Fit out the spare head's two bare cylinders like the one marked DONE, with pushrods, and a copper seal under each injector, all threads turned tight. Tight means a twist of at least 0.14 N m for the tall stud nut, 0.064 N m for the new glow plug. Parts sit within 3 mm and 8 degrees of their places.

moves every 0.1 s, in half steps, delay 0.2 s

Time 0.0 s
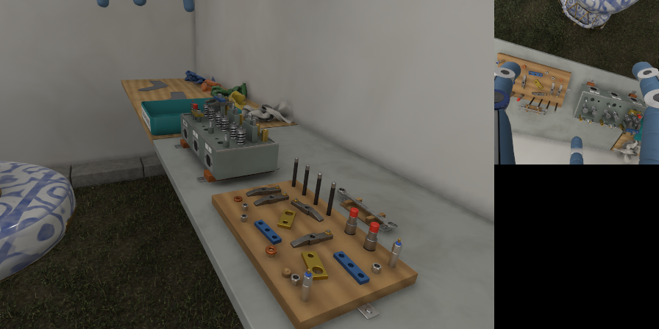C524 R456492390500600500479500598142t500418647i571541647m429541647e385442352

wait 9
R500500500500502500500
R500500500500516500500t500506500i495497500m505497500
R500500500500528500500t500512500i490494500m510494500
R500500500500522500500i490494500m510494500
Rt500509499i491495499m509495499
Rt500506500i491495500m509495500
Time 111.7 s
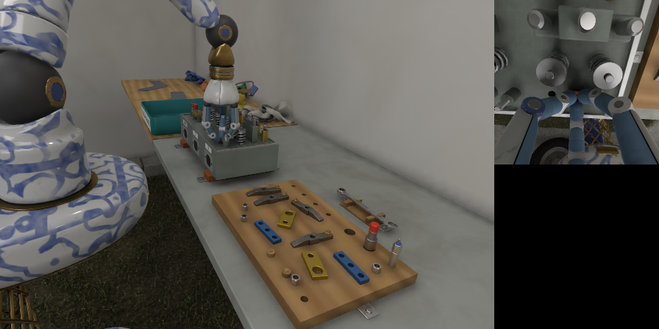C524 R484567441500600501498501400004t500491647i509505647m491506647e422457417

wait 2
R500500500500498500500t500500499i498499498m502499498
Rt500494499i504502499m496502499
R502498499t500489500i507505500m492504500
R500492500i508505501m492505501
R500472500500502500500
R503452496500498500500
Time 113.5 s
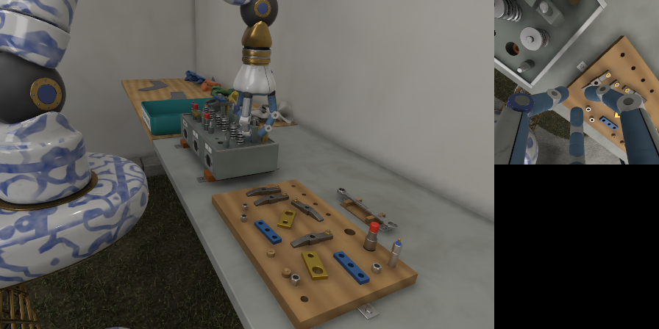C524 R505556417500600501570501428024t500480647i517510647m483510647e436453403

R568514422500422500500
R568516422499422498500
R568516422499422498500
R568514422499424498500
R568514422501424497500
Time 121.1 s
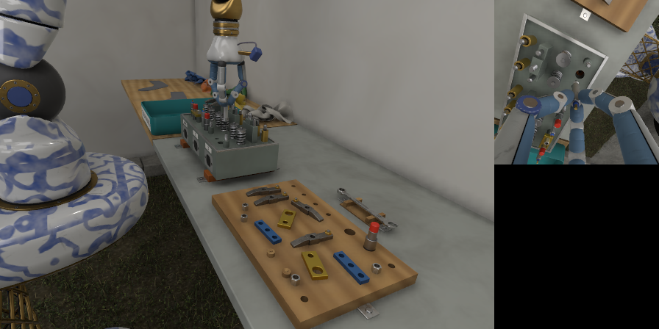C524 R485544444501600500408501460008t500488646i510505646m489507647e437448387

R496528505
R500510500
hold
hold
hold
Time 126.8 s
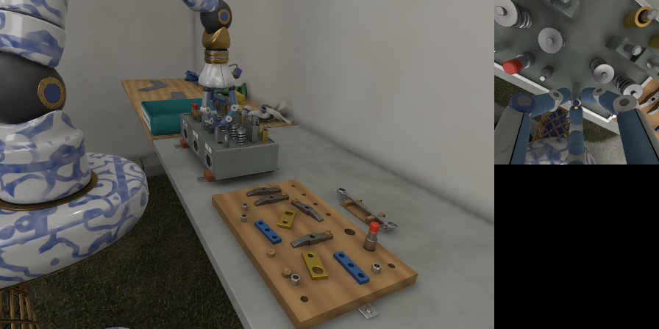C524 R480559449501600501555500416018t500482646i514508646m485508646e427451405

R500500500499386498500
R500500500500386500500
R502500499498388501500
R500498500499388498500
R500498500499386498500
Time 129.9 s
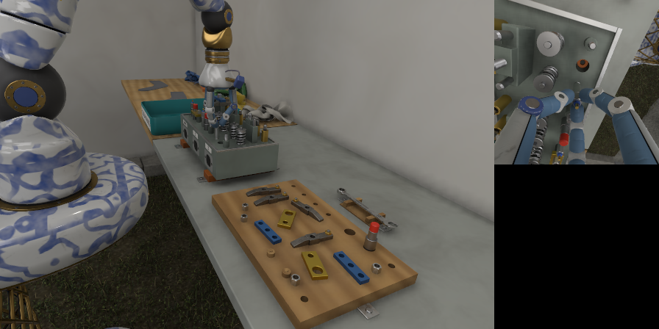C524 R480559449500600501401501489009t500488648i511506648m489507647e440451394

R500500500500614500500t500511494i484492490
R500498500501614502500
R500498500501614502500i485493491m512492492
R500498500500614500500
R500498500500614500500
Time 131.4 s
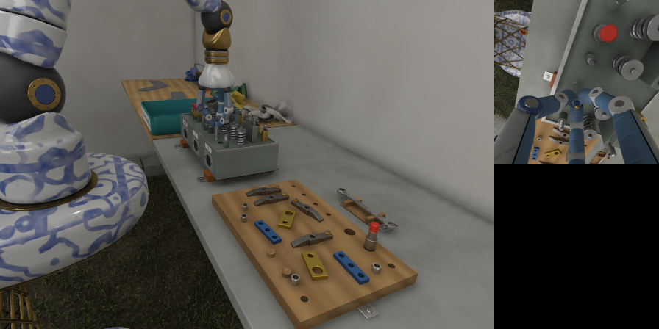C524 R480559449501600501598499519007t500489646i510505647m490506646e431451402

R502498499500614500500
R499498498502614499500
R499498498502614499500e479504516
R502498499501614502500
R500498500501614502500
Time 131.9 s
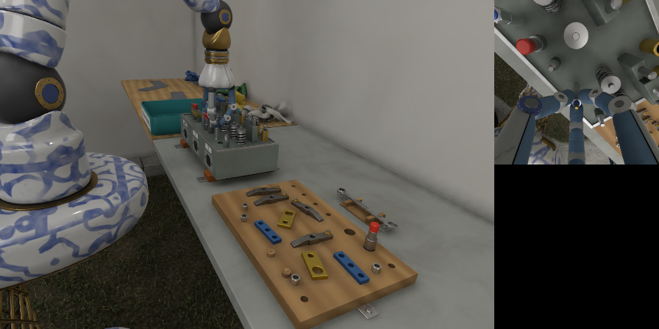C524 R480559449501600501566500425007t500489646i510505647m490506646e427452405

R499498498500606500500
R499498498500568500500
hold
R501498497500504500500t500509496i487495493m510493494
Rt500508496i489496494m508494495
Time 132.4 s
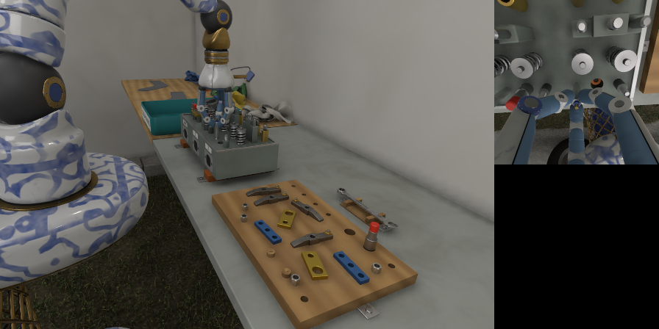C524 R480559449501600501482501402007t500489646i510505647m490506646e423453409

Rt500506497i491497496m507496496
R500498500500498500500t500502499i497499499m503499499
R500498500500492500500t500500499i501500500m500501500
R499500498500470500500t500499500i501500500m499501500
R499500498500446500500t500498500i502501500m499501500
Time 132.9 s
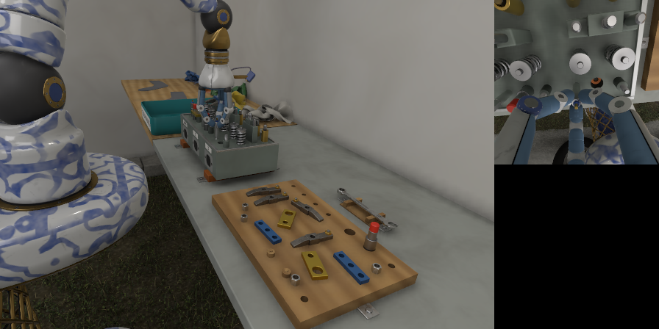C524 R480559449501600501480501402008t500488647i510506647m489506646e423453409

R500498500500418500500t500498500m498501500
R500498500499398498500t500495500i505503500m496502500
R500500500499388498500t500495499i504502499
R500500500500386500500t500497500
R500500500500386500500m499501500
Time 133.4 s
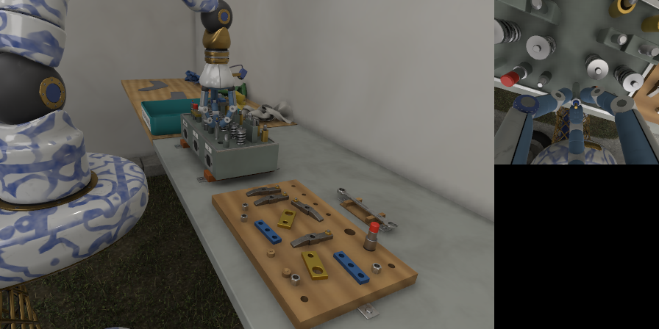C524 R480559449501600501536500407014t500484647i513507647m486507647e426452406

R500500500499386498500i501501500
R500500500499386498500
R500498500500386500500
R500498500498388501500
R500498500497386499500
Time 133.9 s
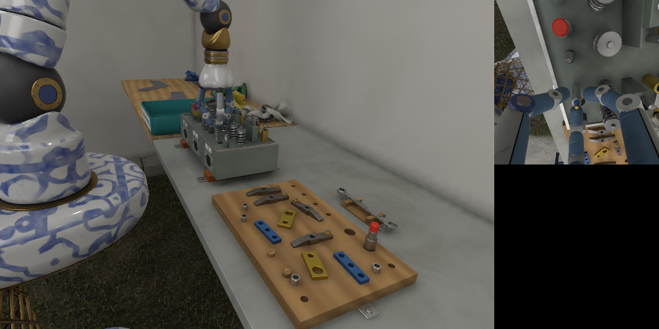C524 R480559449501600501599499485021t500481647i516509646m484509647e430451402

R500500500500386500500
R500500500500386500500
R502500499500386500500e506500495
R500500500499386498500
R498500501499386498500
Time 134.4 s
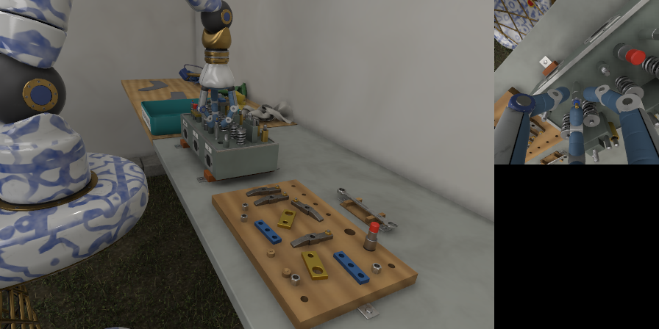C524 R480559449501600501564499577021t500481647i516509646m484509647e434451399

R500500500500388500500
R502500499498388501500
R500500500499386498500
R500500500499386498500
R499498498500386500500
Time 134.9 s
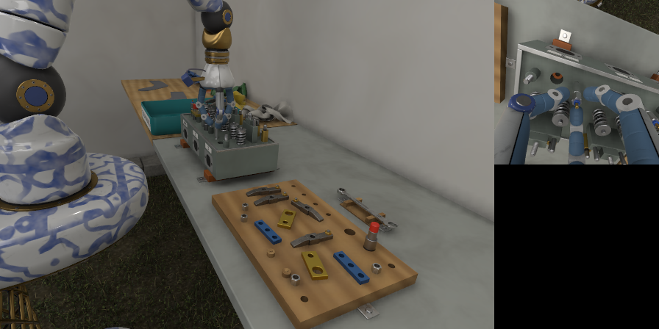C524 R480559449500600501466499594021t500481647i516509646m484509647e436451397

R500500500500386500500
R502500499499388498500
R500500500499386498500
R500498500500394500500
R500498500500432500500
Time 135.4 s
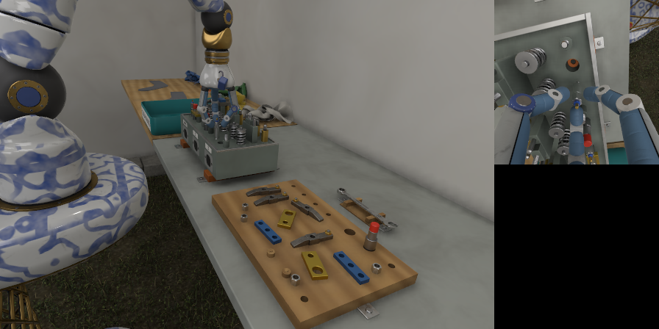C524 R480559449501600501402501518021t500481647i516509646m484509647e440451394

hold
R500500500500496500500
hold
hold
R500500500500502500500t500503500i498499500m502499500
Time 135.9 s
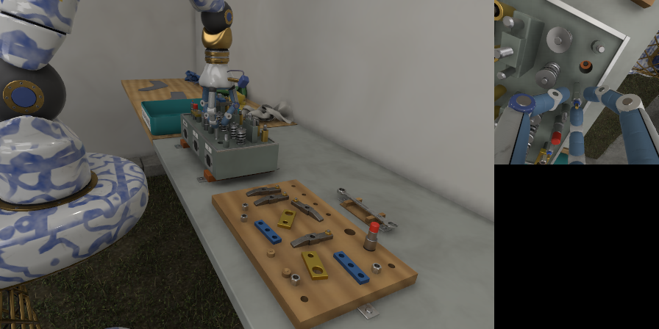C524 R480559449500600501405501468021t500481647i516509646m484509647e441451393

R500500500500504500500t500505500i496498500m504498500
R500500500500504500500t500505500m504498500
R500498500500508500500t500505500i496498500m505498500
R500498500500528500500t500505500i496498500m505497500
R500500500500552500500t500505500i496498500m505497500
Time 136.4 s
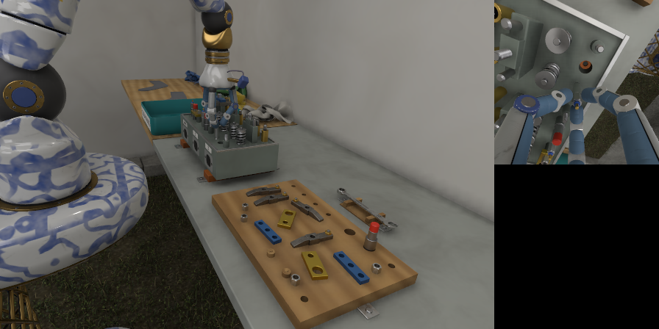C524 R480559449500600501405501470013t500486647i513508647m487507647e442451393

R499500498500580500500t500501500i496497500m500499500
R499500498500602500500t500504497i495497497m506496496
R500502500500612500500t500509495i490495494m511493493
R500502500501614502500t500512493i487493491m516490490
R500500500501612502500m514491491
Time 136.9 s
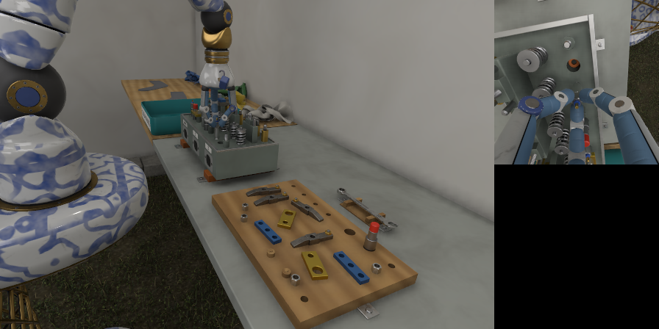C524 R480559449501600501406501535008t500488647i511506647m489507647e440451394

R500500500500614500500i487493492e483498515
R500498500500614500500
R500498500500614500500
R500500500501614502500
R500500500501614502500
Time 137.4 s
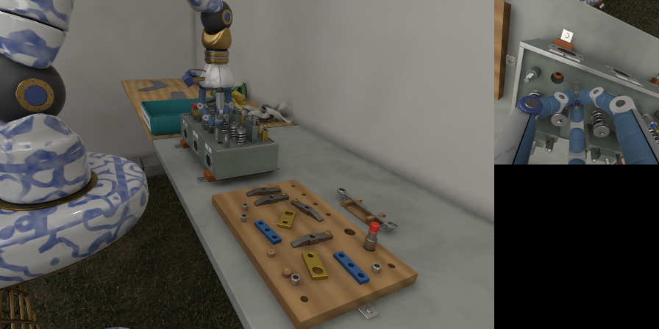C524 R480559449501600501482499598007t500489646i511506646m490506647e436451397

R500498500500614500500
R500498500500614500500
R500500500502614499500
R502500499502614499500
R502498499501614502500
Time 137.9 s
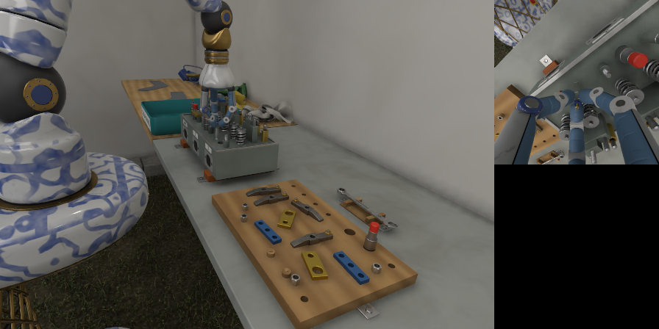C524 R480559449501600501576499565007t500489646i510505646m490506647e433451400

R502498499501614502500
R500500500501614502500e481504516
R500500500500614500500
R502498499500614500500
R502498499500614500500
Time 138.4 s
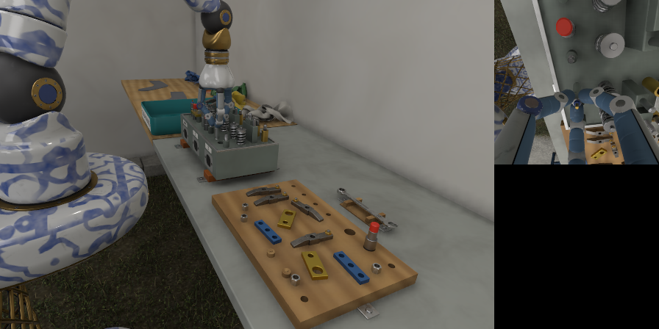C524 R480559449500600501595500468007t500489646i511505646m490506646e430451403

R502500499500612500500
R502500499502612499500
R501498497502614499500
R501498497501606502500
R500500500501568502500
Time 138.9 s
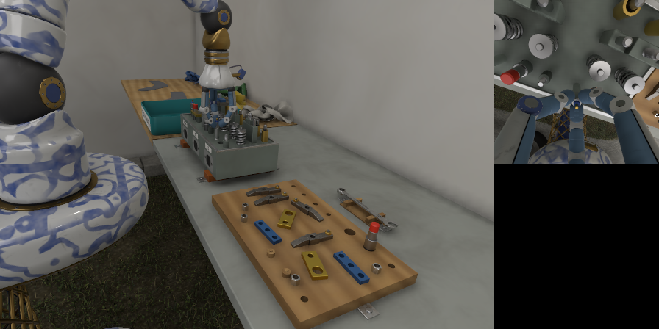C524 R480559449501600501521501402007t500489646i510505646m490506646e425452407

R500498500500526500500
hold
Rt500508496i491497495m509494495
hold
hold
R501498497
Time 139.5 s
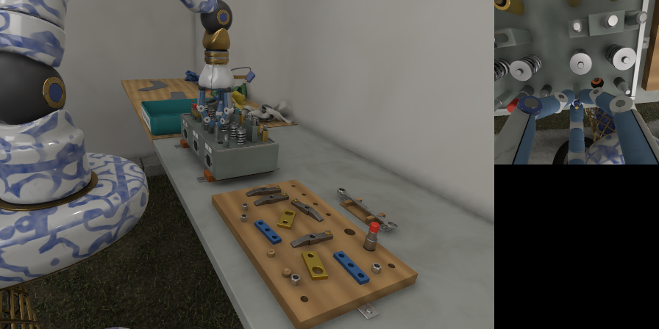C524 R480559449501600501480501402007t500489646i510505646m490506647e423453409

hold
hold
Rt500507497i492496496m508495495
R501498497500494500500t500502499i497499499m503498499
R501498497500470500500t500499500i501500500m499500500
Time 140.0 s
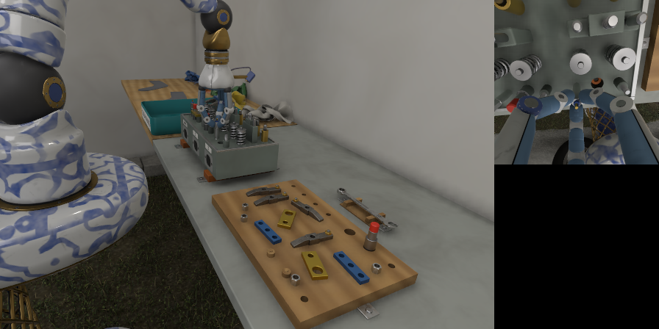C524 R480559449501600501481501402007t500489646i510506646m490506647e423453409

R499498498499444498500t500499500i501501500m499501500
R499498498499418498500t500499500i502501500m499502500
R499500498499398498500t500498500i503502500m499502500
R502500499498388501500t500496499i505503500m496503500
R500500500498386501500t500496499
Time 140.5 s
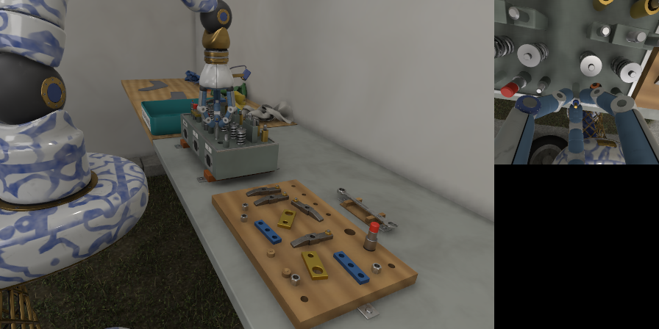C524 R480559449501600501518501402011t500486647i511507646m488506647e425452407

R500500500500386500500i502501500
R500500500500386500500
R500498500499386498500
R500498500499386498500
R500500500500388500500
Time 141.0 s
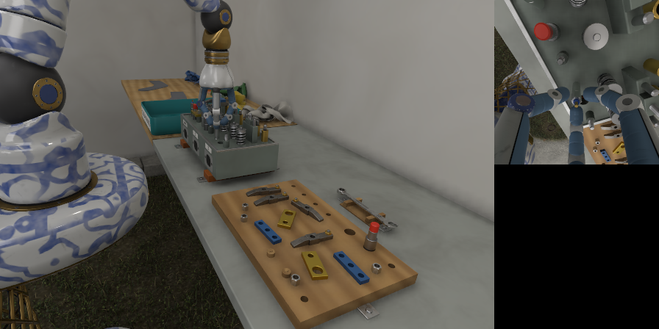C524 R480559449501600501594500465021t500481646i516509646m484509647e429451403

R502500499500388500500e509500495
R500500500500386500500i501500500
R498500501499386498500
R500500500499386498500
R500500500498386501500
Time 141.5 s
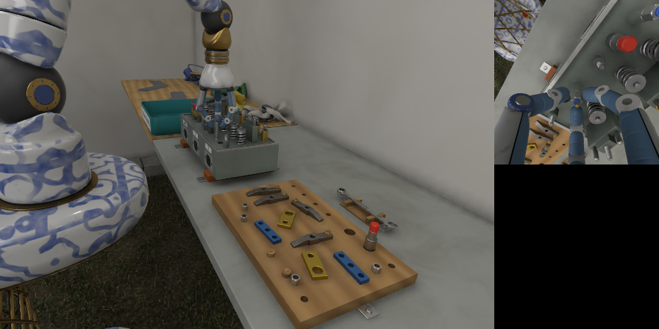C524 R480559449501600501578499562021t500481646i516509646m484509647e432451400

R500498500498386501500
R500500500500386500500
R500500500500386500500
R501500497499386498500
R500500500499388498500
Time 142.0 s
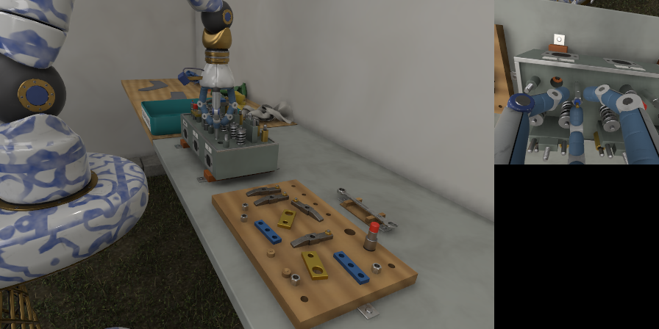C524 R480559449500600501486499599022t500481646i516509646m484509647e436451397

R500498500500386500500
R500498500500386500500
R500500500500386500500
R500500500499388498500
R500500500499394498500
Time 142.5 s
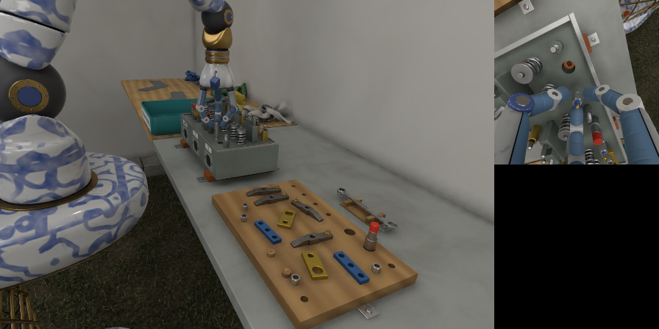C524 R480559449500600501407500538022t500481646i516509646m484509647e439451394

R500500500500432500500
R500500500500474500500
hold
hold
Rt500502500i498499500m504498499
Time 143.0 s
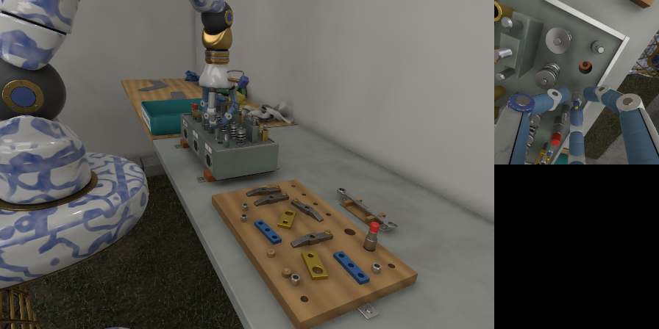C524 R480559449501600500405501468022t500481646i516509646m484509647e442451393

R500498500500504500500t500505500i496498500m505497499
hold
R500500500500508500500t500505500i496498500m504498500
R500500500501528502500t500505500i496498500m504498500
R499500498501552502500t500505500i496498500m500501500
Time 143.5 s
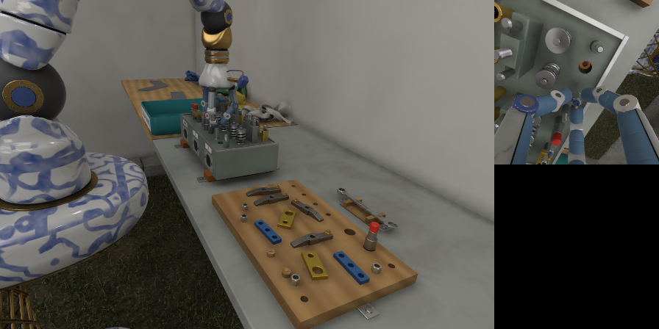C524 R480559449501600500405501470013t500485646i513507646m488507646e442451393

R501500497500580500500t500499500i496498500m499500500e483498511
R500500500500602500500t500503498i497498498m505496497
R500500500500612500500t500507496i493496495m512492494
R502500499500614500500t500512494i488494492m516490491
R500500500500614500500i487494492
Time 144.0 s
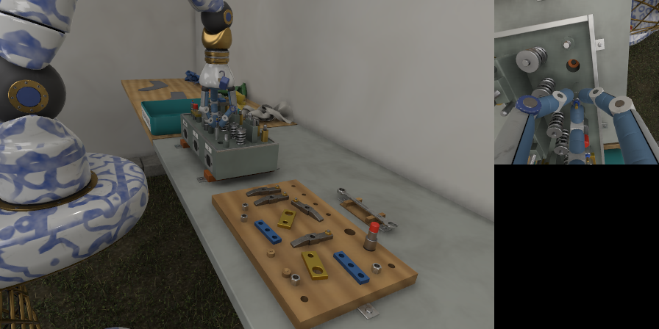C524 R480559449500600501406500534010t500487647i511505647m488507647e439451394

R500498500500614500500
R500498500501612502500m513490492
R500498500501614502500
R502498499500614500500
R502498499500614500500
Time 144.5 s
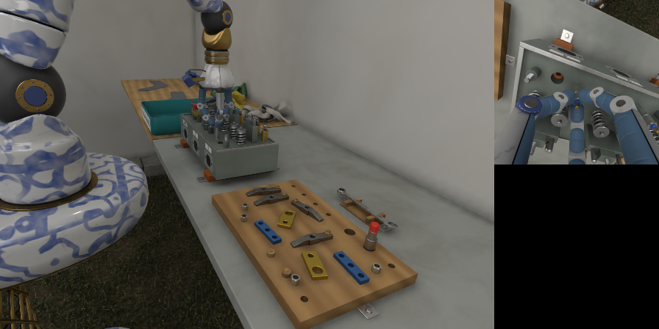C524 R480559449500600501481499598007t500489646i510505646m490507646e436451397

R502498499500614500500
R502500499501614502500
R502500499503614501500
R501498497502614499500
R501498497500614500500e481500516
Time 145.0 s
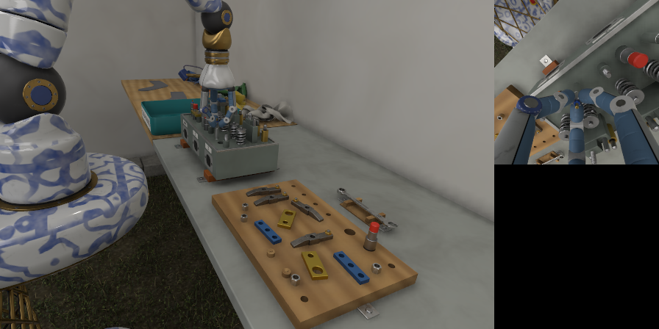C524 R480559449500600501575499566007t500489646i511505646m490506646e433451400

R502500499501614502500
R502498499501614502500i486495492
R501498497500612500500
R499500498500614500500
R501500497500614500500
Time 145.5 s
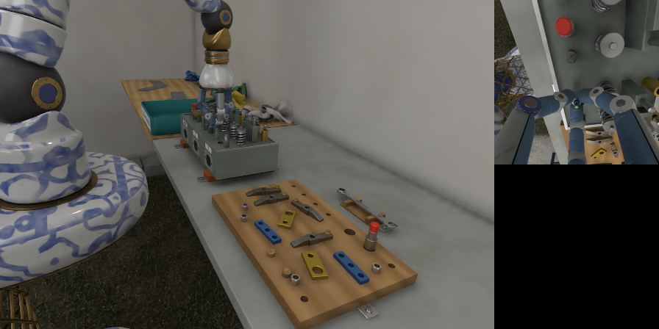C524 R480559449500600501595500468007t500488646i511505646m490506646e430451403

R501498497501614502500
R501498497500614500500
R501500497500614500500
R499500498500606500500i487496493m513493492
R499498498500568500500
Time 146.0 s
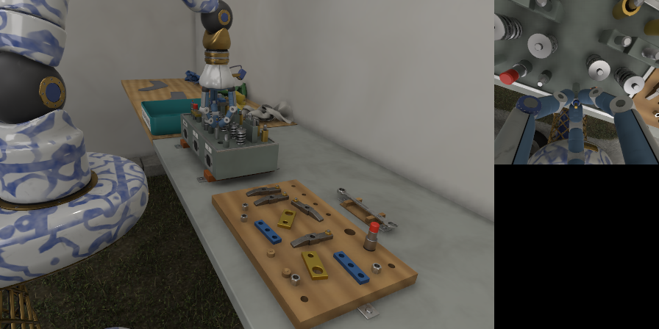C524 R480559449501600501521501402007t500488646i510505646m490505646e426452407

R499498498500526500500
hold
hold
R499498498500496500500t500508496i491496495m511495494
R499498498500492500500t500503499i497499499m504498499
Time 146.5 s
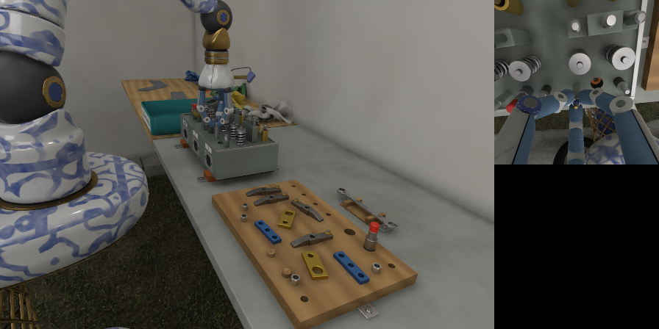C524 R480559449501600501480501402007t500488646i510505646m489505646e423453409

R499500498500470500500t500499500i501500500m499500500
R500500500500444500500t500499500i501501500m499501500
R502500499499416498500t500498500i502501500m499501500
R500500500499396498500t500498500m498502500
R499500498499386498500t500496499i503502499m497503499
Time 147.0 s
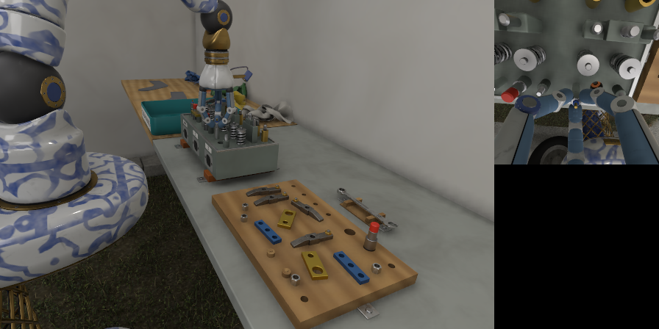C524 R480559449501600501508501400011t500486647i511506646m488505647e425452408

R500498500500386500500t500496499
R500498500500386500500t500498500i502501500
R500500500499388498500i502501501e510500493
R500500500499386498500
R500498500497386499500i501501501m499501501
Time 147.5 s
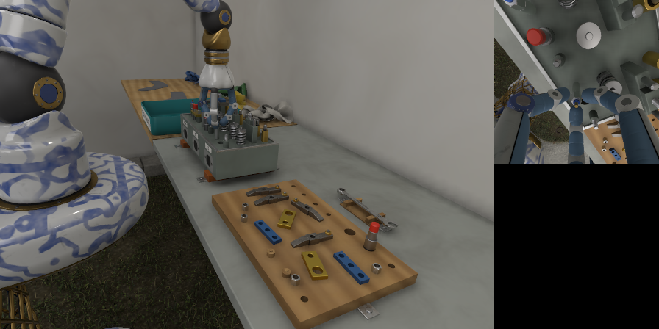C524 R480559449501600501589500455019t500482646i514508645m485508646e429451403

R502498499498386501500
R500500500500386500500
R500500500500386500500i501500500
R500500500499388498500
R500500500499388498500
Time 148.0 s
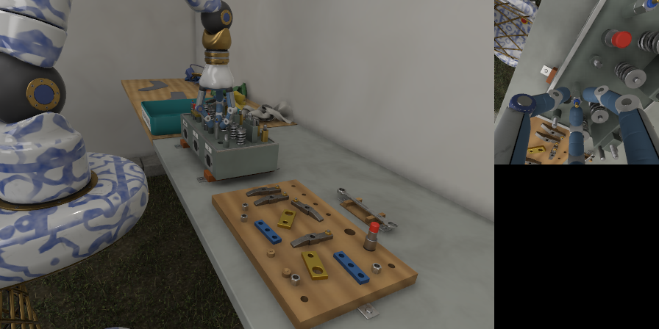C524 R480559449501600501584499554020t500482647i515509647m483509647e432451401

R499500498500386500500
R500498500498386501500
R500500500497386499500
R500500500499386498500
R500500500500386500500
